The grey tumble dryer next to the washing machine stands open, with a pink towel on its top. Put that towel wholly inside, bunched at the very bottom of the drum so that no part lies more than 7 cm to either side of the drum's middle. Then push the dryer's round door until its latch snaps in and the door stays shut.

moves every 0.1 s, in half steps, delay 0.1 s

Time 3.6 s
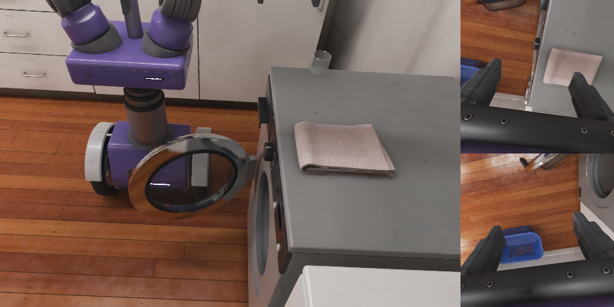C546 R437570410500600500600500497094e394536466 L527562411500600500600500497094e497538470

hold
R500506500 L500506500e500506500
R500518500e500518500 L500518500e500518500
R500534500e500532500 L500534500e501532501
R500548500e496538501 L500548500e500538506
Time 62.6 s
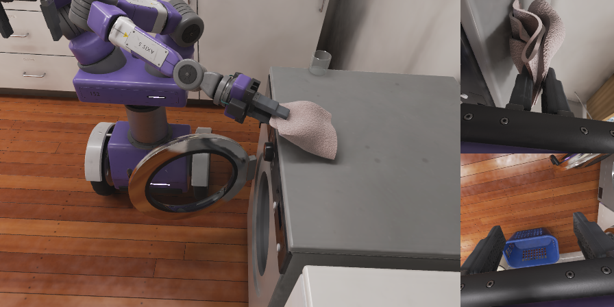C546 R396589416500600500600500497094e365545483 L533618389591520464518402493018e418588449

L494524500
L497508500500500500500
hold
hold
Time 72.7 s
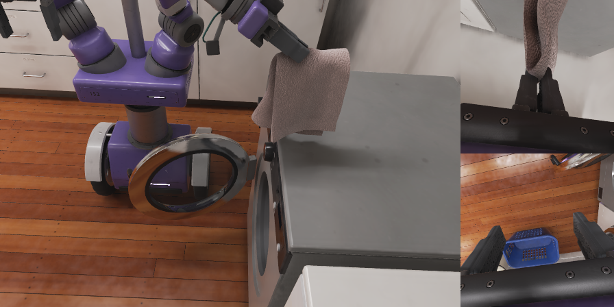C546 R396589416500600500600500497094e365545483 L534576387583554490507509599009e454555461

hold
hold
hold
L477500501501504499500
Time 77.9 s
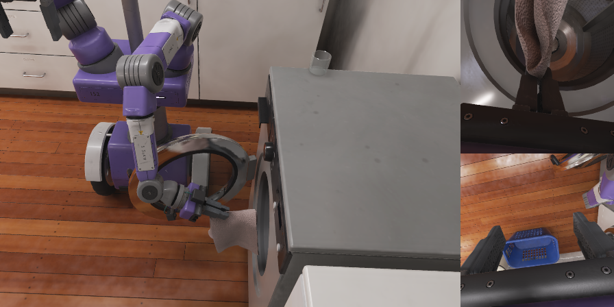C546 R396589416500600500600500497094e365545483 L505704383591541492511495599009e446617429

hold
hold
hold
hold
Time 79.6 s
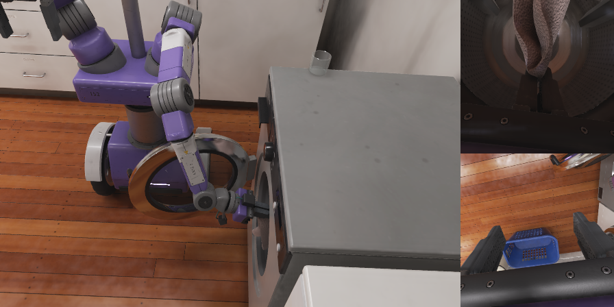C546 R396589416500600500600500497094e365545483 L543718393594534498504494600009e465635428

L579516521499494499500
L577518518497494500500
L574520517497494503500
L568522520496494504500
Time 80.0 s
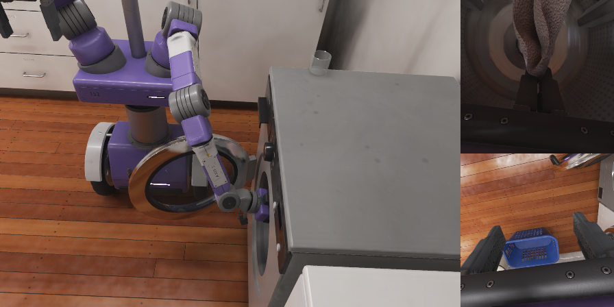C546 R396589416500600500600500497094e365545483 L562722398594533502500495600009e476641430

L558528523495494507500
L545536527495494510500
L529542527493496514500
L518544524492496515500
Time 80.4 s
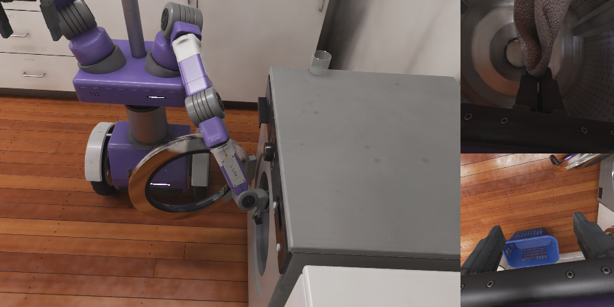C546 R396589416500600500600500497094e365545483 L573729403592539505496498600009e486647434

L510542518493496514500
L502538511494498511500e519512513
L500520506
L499506501
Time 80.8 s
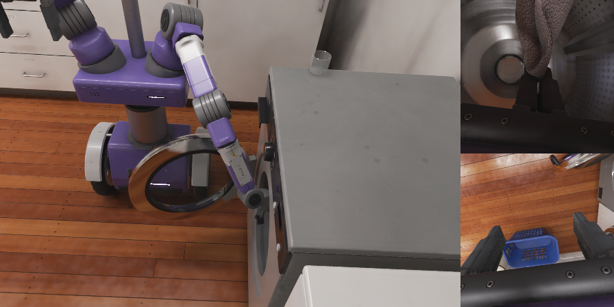C546 R396589416500600500600500497094e365545483 L575738407588547504494503600009e491650437

L500500500
L500500500499498501500
hold
hold
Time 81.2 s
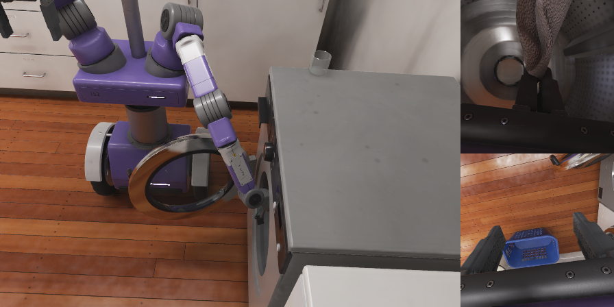C546 R396589416500600500600500497094e365545483 L575738407588548504494503600009e492650438

hold
hold
hold
hold
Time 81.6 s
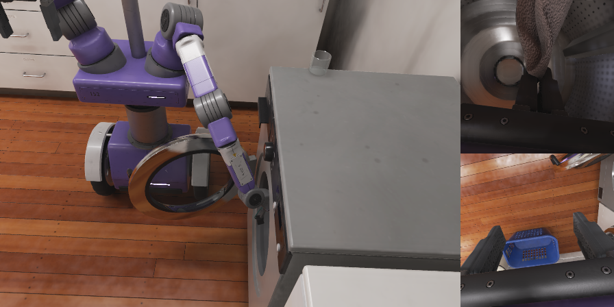C546 R396589416500600500600500497094e365545483 L575738407588548504494503600009e492650438

hold
hold
hold
hold
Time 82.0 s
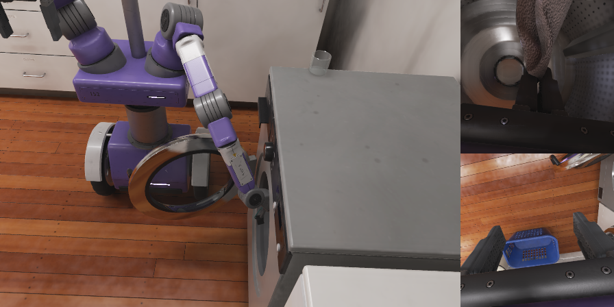C546 R396589416500600500600500497094e365545483 L575738407588548504494503600009e492650438

hold
hold
hold
hold
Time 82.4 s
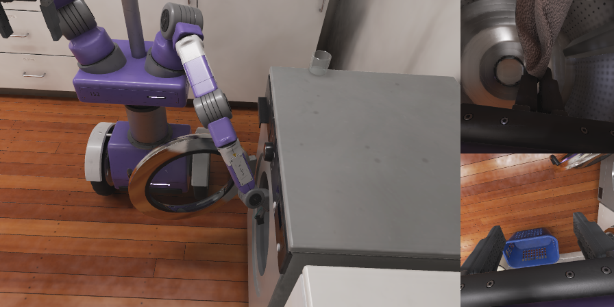C546 R396589416500600500600500497094e365545483 L575738407588548504494503600009e492650438

hold
hold
hold
hold
hold
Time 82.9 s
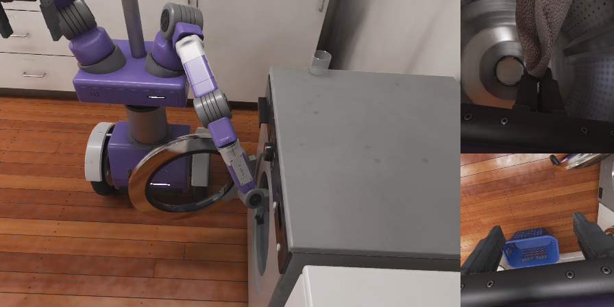C546 R396589416500600500600500497094e365545483 L575738407588548504494503600009e492650438

hold
hold
hold
hold
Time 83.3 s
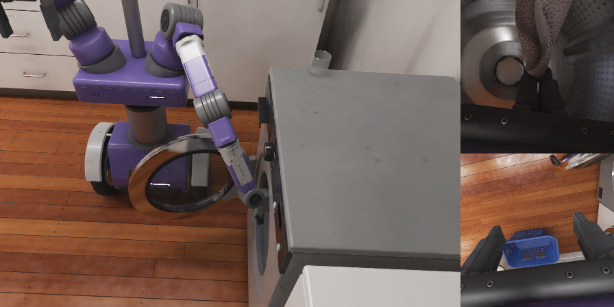C546 R396589416500600500600500497094e365545483 L575738407588548504494503600009e492650438

hold
hold
hold
hold
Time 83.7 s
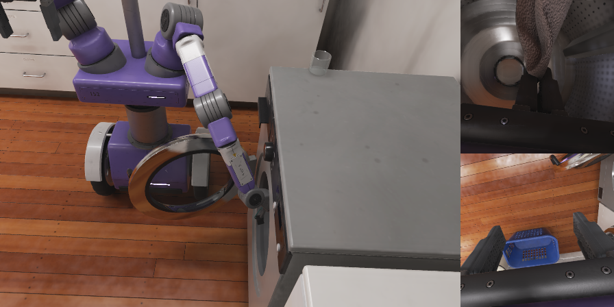C546 R396589416500600500600500497094e365545483 L575738407588548504494503600009e492650438

Le511494504
Le518492505
hold
hold
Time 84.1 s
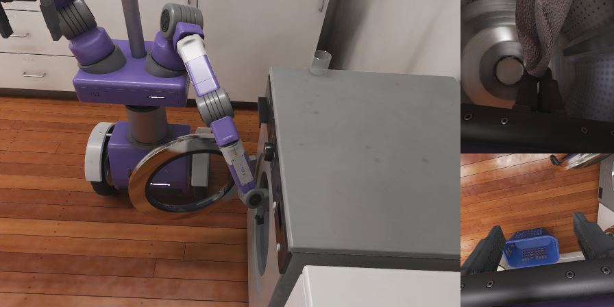C546 R396589416500600500600500497094e365545483 L575738407588548504494503600009e494649438

hold
hold
hold
L500518503496500501500
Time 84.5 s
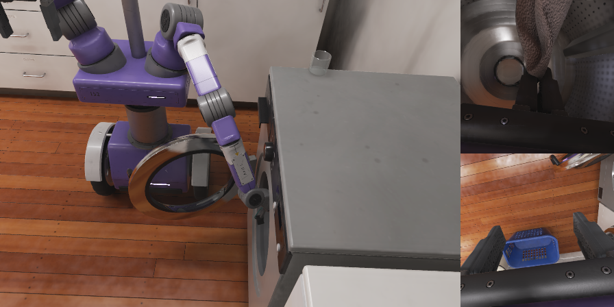C546 R396589416500600500600500497094e365545483 L575738407588548504494503600009e494649438

L500536500490502504500
L499542493486504505500
L498534480486506505500
L499528474486506505500
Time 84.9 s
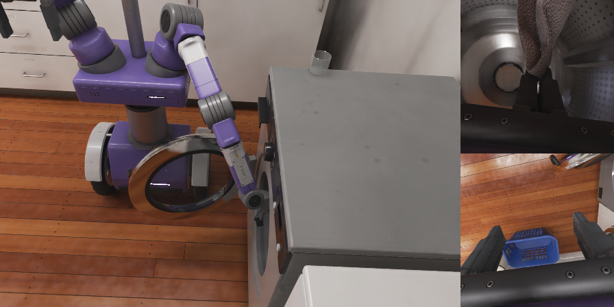C546 R396589416500600500600500497094e365545483 L575744406587550499495509599009e494654441

L498524470484508506500
L498520470484508506500
L497514473486508505500
L497512476486508505500
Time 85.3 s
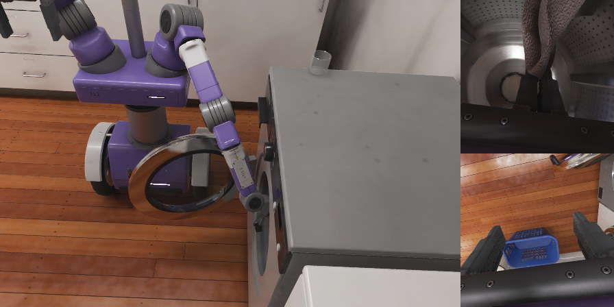C546 R396589416500600500600500497094e365545483 L575749401584553490500520598009e495661445

L499510477487508503500
L498510483490506504500
L496514493494506505500
L497516508501506504500
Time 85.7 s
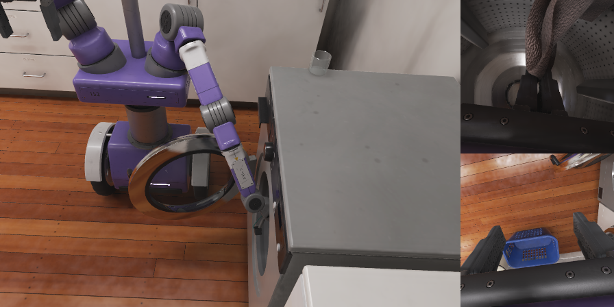C546 R396589416500600500600500497094e365545483 L574751396582554481504528596009e495663447

L497518524508504503500
L497516530511504501500
L497514527511504501500
L498510515
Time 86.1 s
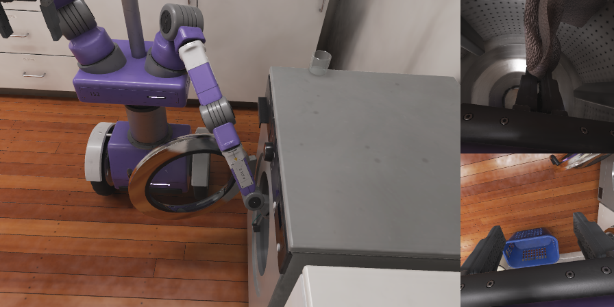C546 R396589416500600500600500497094e365545483 L573755400580557481506524597009e495663446

hold
L501500501503500500500
hold
hold
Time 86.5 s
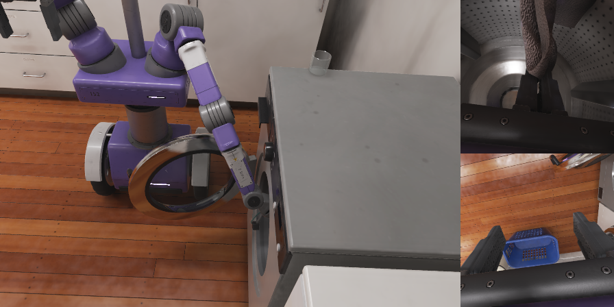C546 R396589416500600500600500497094e365545483 L573756402580558482507521598009e495663446

hold
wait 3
L499508501501502504500
L497516503502502509500
L496518504502502511500
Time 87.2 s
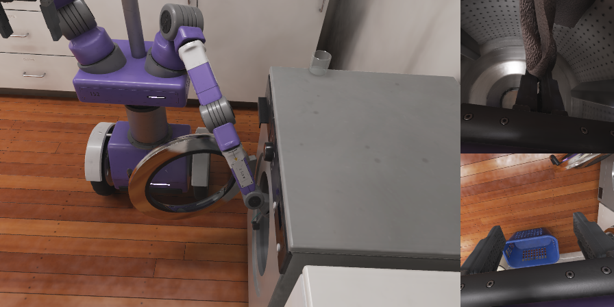C546 R396589416500600500600500497094e365545483 L573757402579559482507521598009e495663446

L494516502501502510500
L499510501
L501504501500500503500
L500500500
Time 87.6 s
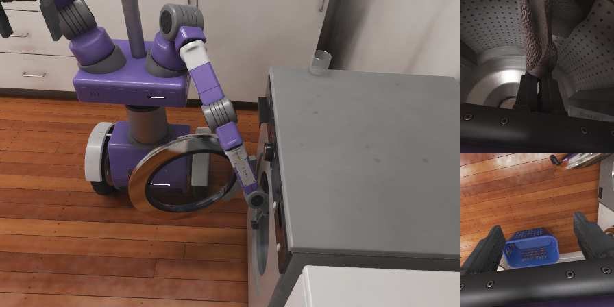C546 R396589416500600500600500497094e365545483 L572760403575564482506521598009e497663447

hold
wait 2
L500500500500500500540
L500500500500500500540
L500500500500500500540
